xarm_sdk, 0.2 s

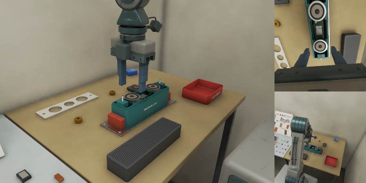R 475 124 909, 0 -1 -100, -99 -10 0, 59. Camera 70 514 1138, 64 -65 -41, -70 -71 2
arm.set_servo_cartesian([474.8, 124.0, 908.6, 179.9, -0.4, -84.1])
arm.set_gripper_position(455)

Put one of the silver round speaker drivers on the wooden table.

arm.set_servo_cartesian([474.8, 124.0, 890.5, 179.9, -0.3, -84.1])
